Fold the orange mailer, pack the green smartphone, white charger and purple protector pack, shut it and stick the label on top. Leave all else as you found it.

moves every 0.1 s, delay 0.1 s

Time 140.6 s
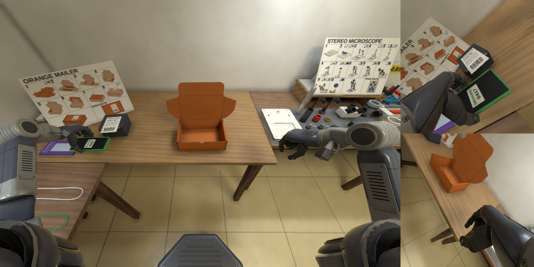C548 R579614326500600500451500587012t515528624i515565625m506543575r490540566l478539560e608606242 L369623354500600503499503400070t515498624i521412625m504413625r488413622l473416609e385604258 E500548

L538472505
L547487506
L553496507
L554498507e509506509
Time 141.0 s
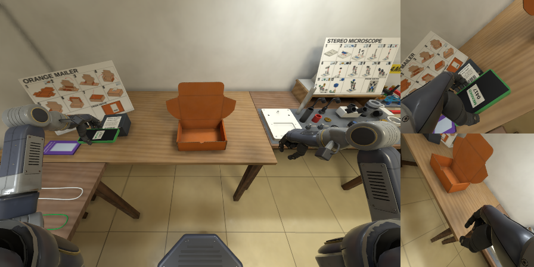C548 R579614326500600500451500587012t515528624i515565625m506543575r490540566l478539560e608606242 L387618356500600502499502400070t515498624i521412625m504413625r488413622l473416609e387605262 E500548

L553499506e508505510
L553499506e509504514
L553500507e510503517
L553499507t499464496i499517499e511502519
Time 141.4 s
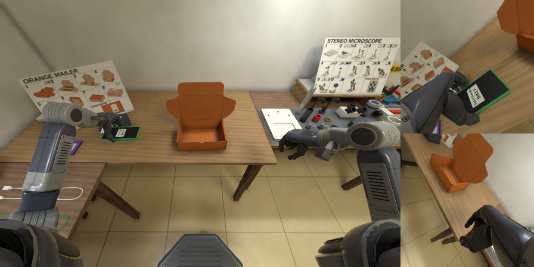C548 R579614326500600500451500587012t515528624i515565625m506543575r490540566l478539560e608606242 L410618359500600502499502400070t515498624i521412625m504413625r488413622l473416609e391607267 E500548

L553499506500499499500e512501521
L552498507e513499523
R500499499 L552499507e514497525
L552499506e516496527
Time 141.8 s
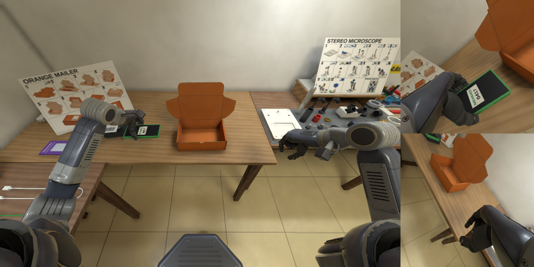C548 R579614326500600500451500587012t515528624i515565625m506543575r490540566l478539560e607606242 L433618362500600502500502400070t514498624i521412625m504413625r487413622l473416609e397607277 E500548

L552499506e518495528
L552498507e521493529
L552498507e524492529
L553499506e526491528
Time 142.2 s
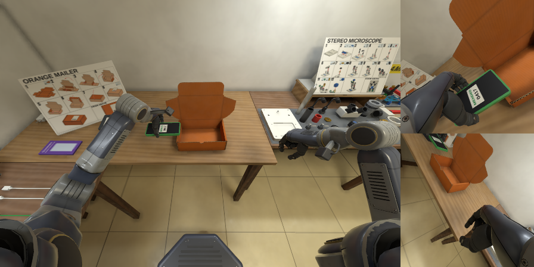C549 R579614326500600500451500587012t515528624i515565625m506543575r490540566l478539560e607606242 L459618366500600502500502400070t514498624i521412625m504412625r487413622l473416609e406604289 E500548

L552499506501499500500t502465496r501505500e528490527
L552499506e531490526
L552499507e534489525
L550501507e535489521
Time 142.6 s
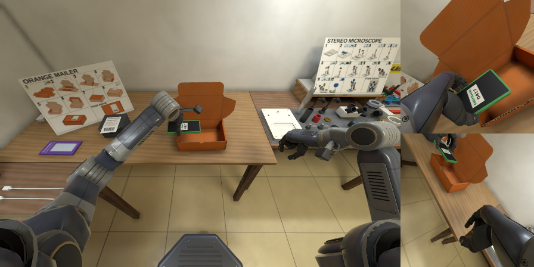C549 R579614326500600500451500587012t515528624i515565625m506543575r490540566l478539560e607606242 L482618369500600502501502400070t514498624i521412625m504413625r488413622l473416609e419599301 E500548

L542513506e530496512
L531528506e523505504
L516542505e512513495
L504548503e504517489
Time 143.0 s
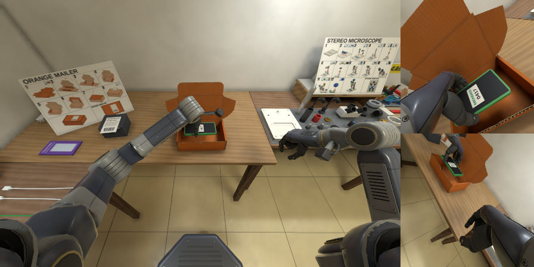C549 R579614326500600500451500587012t515528624i515565625m506543575r490540566l478539560e607606242 L494629371499600503501503400070t514498624i521412625m504413625r488413622l473416609e429601303 E500548

L498541502
L497529501
L498519500
L499514498500500500500t501473499i500513500m500508499r500503500
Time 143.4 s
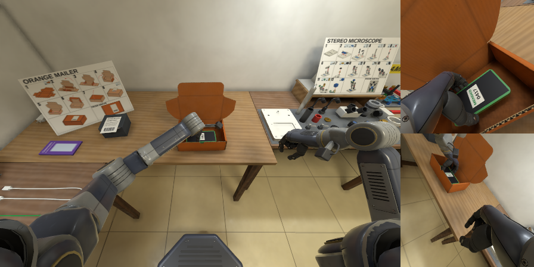C549 R579614326500600500451500587012t515528624i515565625m506543575r490540566l478539560e607606242 L494644372500600503501503400070t514498624i521412625m504413625r488413622l473416609e430606299 E500548

L499507498t500491500i500504500m500503500r500501500
Lt500501500i500499500m500499500r500499500l500499500
Lt500502500i500498500m500498500r500498500l500497500
Lt500503500i500497500m500497500r500497500l500497500
L499500499t500504500i500496500m500496500r500496500l500495500
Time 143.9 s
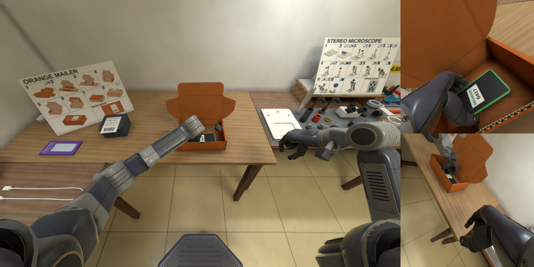C549 R579614326500600500451500587012t515528624i515565625m506543575r490540566l478539560e607606242 L494646372500600502501502400075t515500624i521410625m504410626r488410622l472414609e430607299 E500548

Lt500509500i500491500m500490500r500490500l500489497
Lt500509500m500492500l500490497
Lt501507499l500493497
Ll500496498
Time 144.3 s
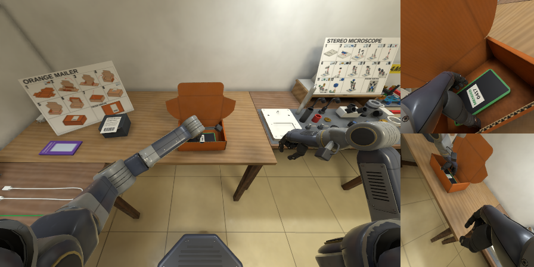C549 R579614326500600500451500587012t515528624i515565625m506543575r490540566l478539560e607606242 L494646372500600502501502400093t514509624i521401625m504401626r488401622l472403606e430607299 E500548

Lt501501500
Ll500499500
Lt500499500
Lt500498501l500499500
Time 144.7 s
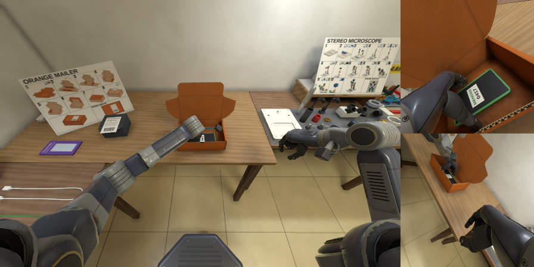C549 R579614326500600500451500587012t515528624i515565625m506543575r490540566l478539560e607606242 L494646372500600503501503400094t515510624i521401625m504401626r488401622l472401605e430607299 E500548

hold
Lt500497501
hold
Lt500497500
L498500500
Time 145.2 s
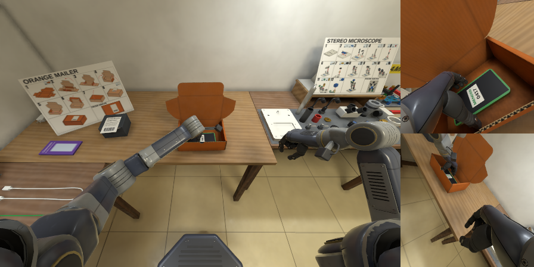C548 R579614326500600500451500587012t515528624i515565625m506543575r490540566l478539560e607606242 L494646372500600502501502400092t515508624i521401625m504401626r488401622l472401605e430607299 E500548

Lt500497500
L498500499
hold
hold
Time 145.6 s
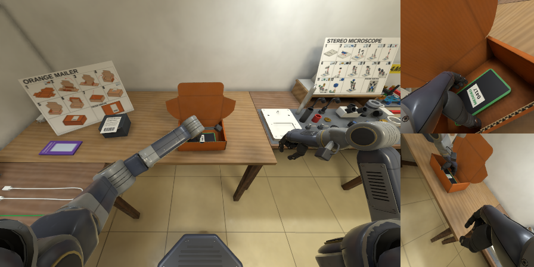C548 R579614326500600500451500587012t515528624i515565625m506543575r490540566l478539560e607606242 L493646372500600503501503400091t515506624i521401625m504401626r488401622l472401605e430607298 E500548

L499477498
L499453496e498484513
L498444495e497478516
L494447494t500504500i500496500m500496500r500496500l500497498e496480513
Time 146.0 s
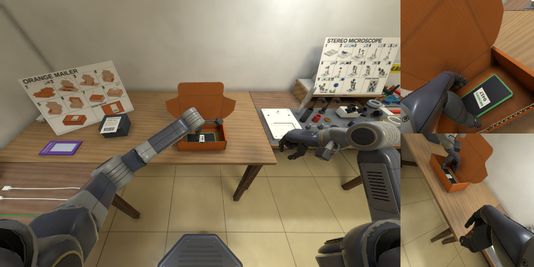C549 R579614326500600500451500587012t515528624i515565625m506543575r490540566l478539560e607606242 L493627371500600503501503400090t515505624i521400625m504401626r488401622l472401605e429601302 E500548

L478460492t500507499i500494499m500493500r500492500l500495497e486489503
L460476490i500495499e473499492
L450489489e467507483
L446497489e466511477
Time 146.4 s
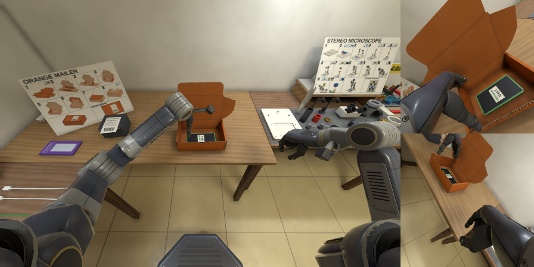C549 R579614326500600500451500587012t515528624i515565625m506543575r490540566l478539560e607606242 L476618367500600503501503400096t515512623i521394624m504394626r488393622l473398604e419600300 E500548

L446500490e468511474
L447500490e470510473
L447500489e473509471
L446500489e476509470
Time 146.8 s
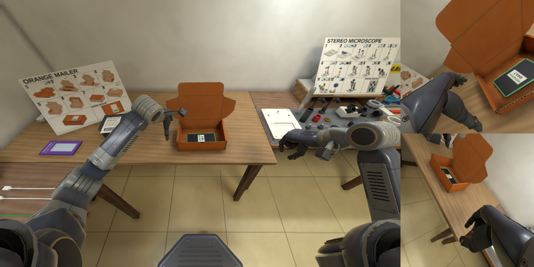C549 R579614326500600500451500587012t515528624i515565625m506543575r490540566l478539560e607606242 L455618364500600503501503400096t515512623i521394624m504394626r488393622l473398604e405605288 E500548

L446500489e478507470
L446501489
L446500489500501500500
L447500489
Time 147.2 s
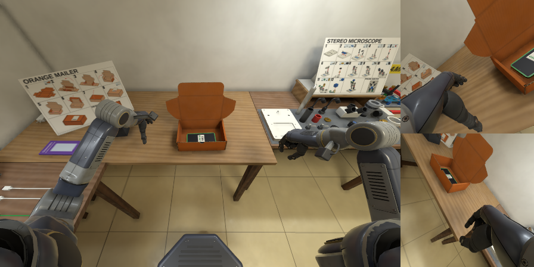C548 R579614326500600500451500587012t515528624i515565625m506543575r490540566l478539560e607606242 L431619359500600503500503400096t515512623i521394624m504394626r488393622l473398604e397609274 E500548

L447500490e486501475
L446501490e486499477
L446500489e489498479
L447500489e491497481
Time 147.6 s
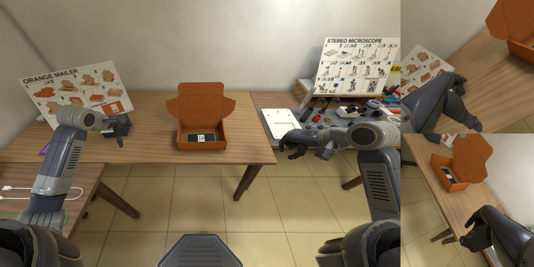C548 R579614326500600500451500587012t515528624i515565625m506543575r490540566l478539560e608606242 L405619355500600503500503400096t515512623i521394624m504394626r488393622l473398604e391609263 E500548

L447500489e491496484
L446500489e490495486
L446500489500501501500
L447500489
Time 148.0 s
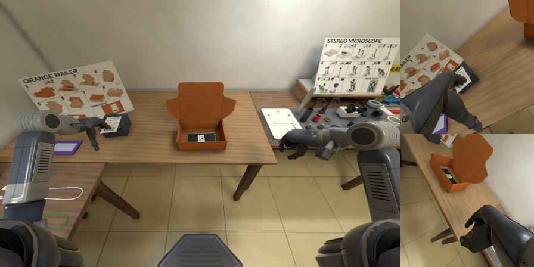C548 R579614326500600500451500587012t515528624i515565625m506543575r490540566l478539560e608606243 L381619351500600503499503400096t515512623i521394624m504394626r488393622l473398604e387607257 E500548

L447500489
L447500489
L447500489e488484497
L447500489500500500500
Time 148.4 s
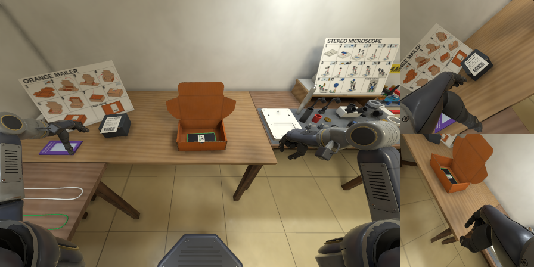C548 R579614326500600500451500587012t515528624i515565625m506543575r490540566l478539560e608606243 L361619347500600503499503400096t515512623i521394624m504394626r488393622l473398604e383602255 E500548

L447500489
L452500490
L471500493
L490499497
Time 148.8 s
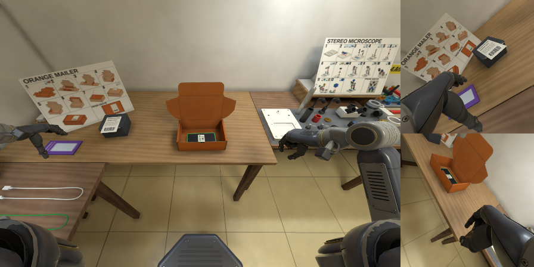C548 R579614326500600500451500587012t515528624i515565625m506543575r490540566l478539560e608606242 L341620343501600503499503400096t515512623i521394624m504394626r488393622l473398604e379595256 E500548

hold
hold
hold
hold
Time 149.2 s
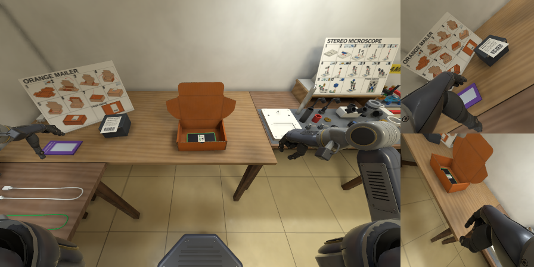C548 R579614326500600500451500587012t515528624i515565625m506543575r490540566l478539560e608606242 L341620343500600503499503400096t515512623i521394624m504394626r488393622l473398604e379595256 E500548

L501500499
L502500499
hold
hold
hold
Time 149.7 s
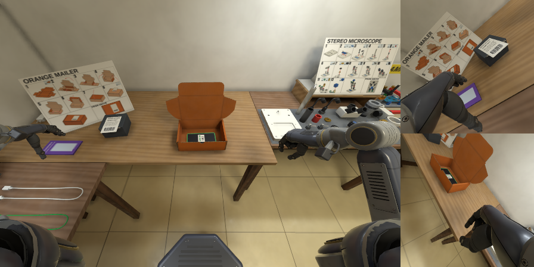C548 R579614326500600500451500587012t515528624i515565625m506543575r490540566l478539560e608606242 L342620343500600503499503400096t515512623i521394624m504394626r488393622l473398604e379595256 E500548

B503503500
B510513499
B519526498
B525536498
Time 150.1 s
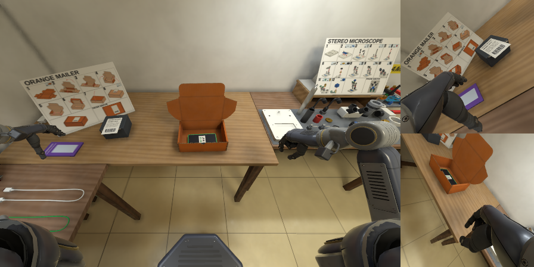C548 R578614327499600500451499587012t515528624i515565625m506543575r490540566l478539560e608606242 L341619344499600503499503400096t515512623i521394624m504394626r488393622l473398604e379595256 E500548

B528540498
B526536498
B519526498
B509513499
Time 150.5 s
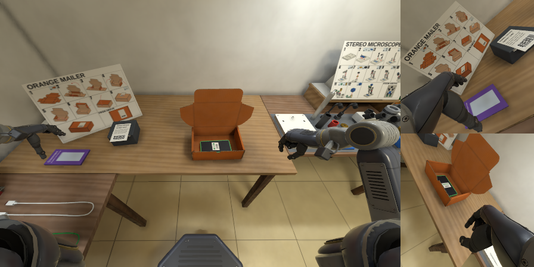C549 R580614326501600500451501587012t515528624i515565625m506543575r490540566l478539560e610606241 L342621343501600502499502400096t515512623i521394624m504394626r488393622l473398604e381595255 E500548

hold
hold
hold
hold
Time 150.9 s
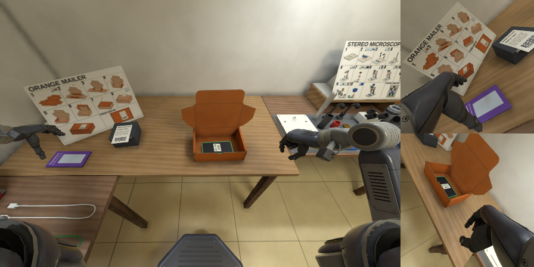C548 R579614326500600500451500587012t515528624i515565625m506543575r490540566l478539560e607606243 L341619344500600503499503400096t515512623i521394624m504394626r488393622l473398604e378595257 E500548

hold
hold
hold
hold
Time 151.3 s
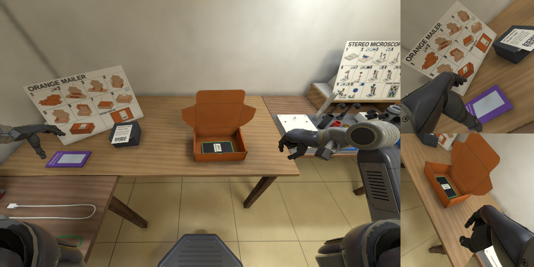C548 R579614326500600500451500587012t515528624i515565625m506543575r490540566l478539560e608606242 L342620343500600503499503400096t515512623i521394624m504394626r488393622l473398604e379595256 E500548

hold
L500519500
L500539500
L500547500
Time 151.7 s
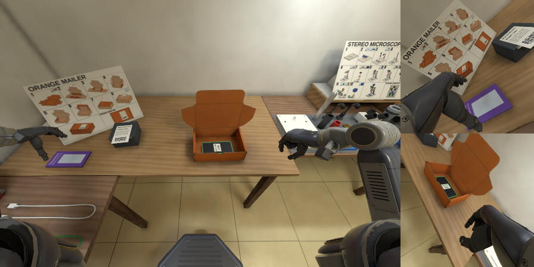C548 R579614326500600500451500587012t515528624i515565625m506543575r490540566l478539560e608606243 L341631344500600503499503400096t515512623i521394624m504394626r488393622l473398604e381599256 E500548

L500542500
L500526500
hold
hold
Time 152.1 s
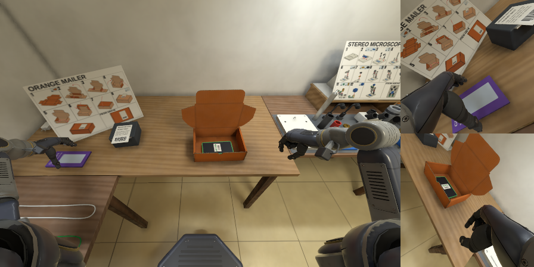C548 R579614326500600500451500587012t515528624i515565625m506543575r490540566l478539560e608606242 L341640344500600503499503400096t515512623i521394624m504394626r488393622l473398604e384603256 E500548

hold
hold
hold
L501507498
L501515497
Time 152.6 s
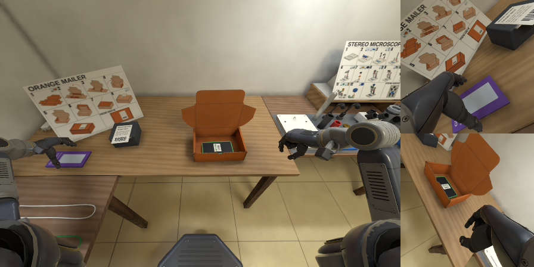C548 R579614326500600500451500587012t515528624i515565625m506543575r490540566l478539560e608606243 L341643344500600502499502400096t515512623i521394624m504394626r488393622l473398604e384603256 E500548

L500516498
L500512499
L501507499
hold
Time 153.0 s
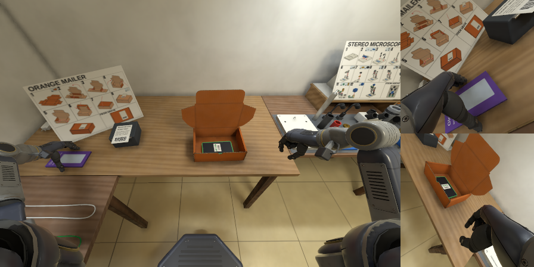C548 R579614326500600500451500587012t515528624i515565625m506543575r490540566l478539560e608606243 L341647344500600503499503400096t515512623i521394624m504394625r488393622l473398604e386605257 E500548

hold
Lt500492502i500504501m500504500r500505500l499504502
Lt500484501i500512501m500512500r500512500l500511505
Li500513501l500511505
Lt500485501i500511500m500512500r500510499l500505502
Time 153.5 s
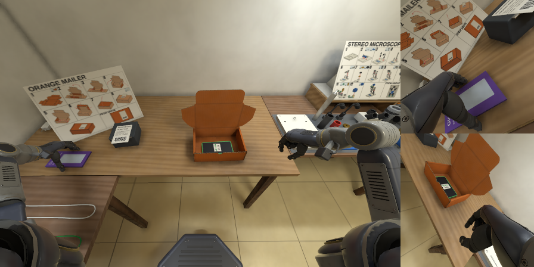C548 R579614326500600500451500587012t515528624i515565625m506543575r490540566l478539560e607606243 L341647343500600503499503400090t515507624i521403626m504401625r488401622l473407608e385605257 E500548

Lt500496501i500499500m500499500l499498499
Lt500493501i500502501m500499500
Lt500487502i500505501m500501500
Lt501484502r500503501
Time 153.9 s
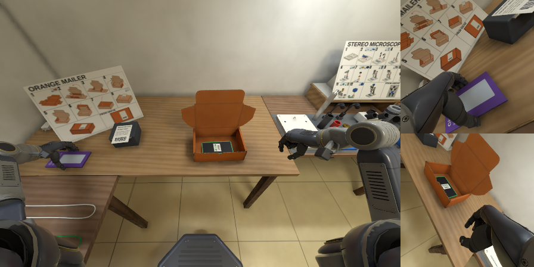C548 R579614326500600500451500587012t515528624i515565625m506543575r490540566l478539560e607606243 L341646343500600502499502400083t515504624i521406626m504405625r488407621l473410609e385605257 E500548

Lt501483501i500506500m500503500l500497499
Lt501484501
Lr500502500
L500500500t501483501i500506501m500503500l499500500
L500496500l500501500e498498497
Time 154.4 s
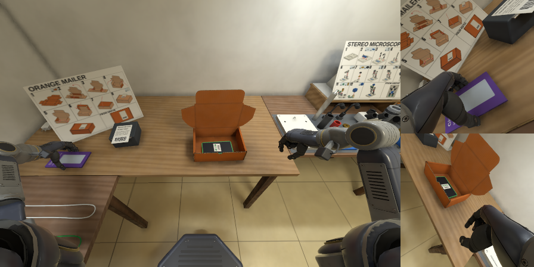C548 R579614326500600500451500587012t515528624i515565625m506543575r490540566l478539560e608606243 L341646343500600502499502400081t515502624i521406625m504405625r488407622l473408608e385605257 E500548

L501491499i500507501
L500487498
L500485499t499486501i499509501m500504500r500503500
L501485499
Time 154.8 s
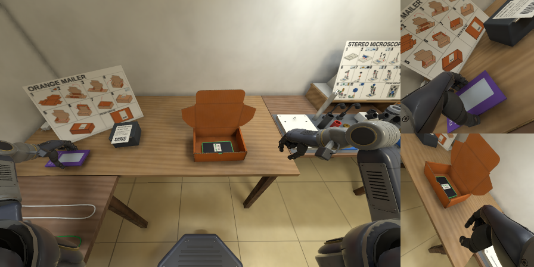C548 R579614326500600500451500587012t515528624i515565625m506543575r490540566l478539560e608606243 L341642343500600503499503400081t515501624i521405626m504405625r488408622l474413610e384603256 E500548

L501490499
hold
hold
hold
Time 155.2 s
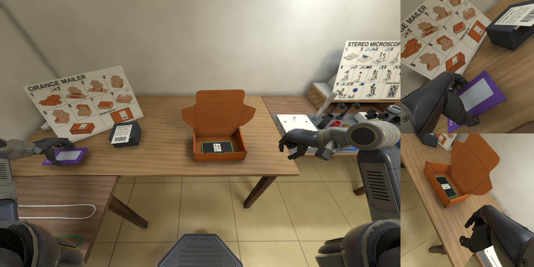C548 R579614326500600500451500587012t515528624i515565625m506543575r490540566l478539560e608606242 L341640343500600503499503400081t515501624i521405626m504405625r488410621l474413610e384603255 E500548

L505477500
L511456501
L519451501e492489497
L527459501
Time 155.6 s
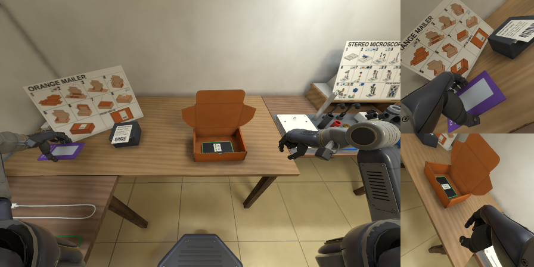C548 R579614326500600500451500587012t515528624i515565625m506543575r490540566l478539560e608606242 L346625344500600503499503400081t514501624i521405626m504405625r488410621l474413610e382600255 E500548

L538473501
L547486503
L551495503
L553498503500499499500e510513499
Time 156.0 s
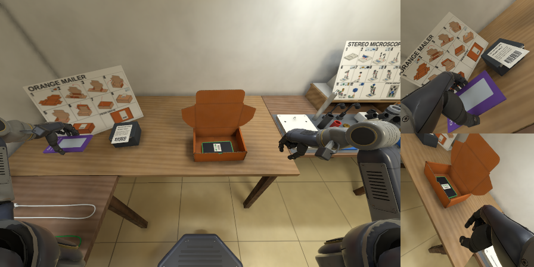C548 R579614326500600500451500587012t515528624i515565625m506543575r490540566l478539560e608606243 L365618345500600503499503400081t514501624i521405626m504405625r488410621l474412610e384604253 E500548

L553499503e509511500
L552499503
L552500504
L552500504
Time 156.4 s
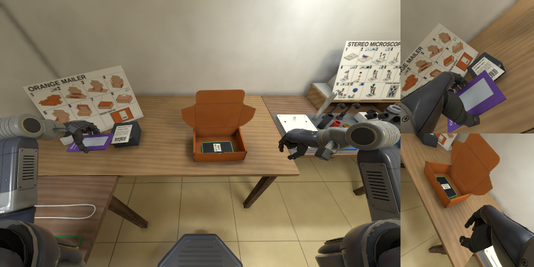C548 R579614326500600500451500587012t515528624i515565625m506543575r490540566l478539560e608606243 L391618347500600503500503400081t514501624i521405626m504405625r488410621l473412610e389609254 E500548

L553499503
L552499503e507504512
L552500503e507502515
L552500503e508502518
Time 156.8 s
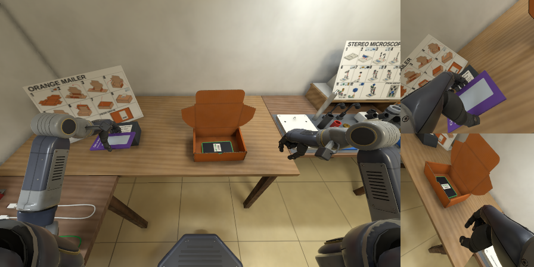C548 R579614326500600500451500587012t515528624i515565625m506543575r490540566l478539560e608606243 L414618348500600503500503400081t514501624i521405626m504405625r488410621l473412609e393612259 E500548

L552499503e509501521
L552499503e510499524
L552499503500499500500e512498526
L552499503e513496528
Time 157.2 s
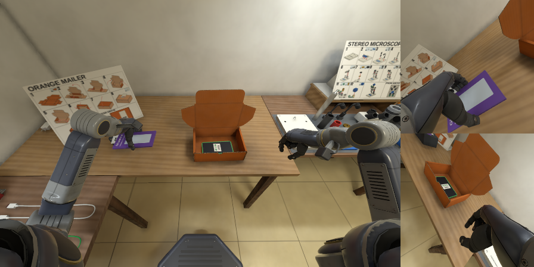C548 R579614326500600500451500587012t515528624i515565625m506543575r490540566l478539560e608606242 L437618350500600502501502400081t514501624i521405626m504405625r488410621l473412609e397612269 E500548

L552500503e515495530
L552500503e518495531
L552499503e521493532
L551499503e523492532
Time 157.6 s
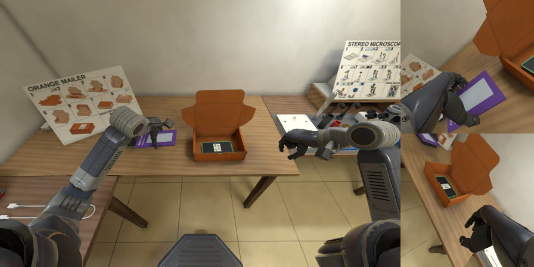C548 R579614326500600500451500587012t515528624i515565625m506543575r490540566l478539560e607606242 L460618351500600502501502400081t514501624i521405626m504405625r488410621l473412609e405610283 E500548

L551499503e526491531
L552500503e531490530
L552499503e533490528
L551499503e535489526
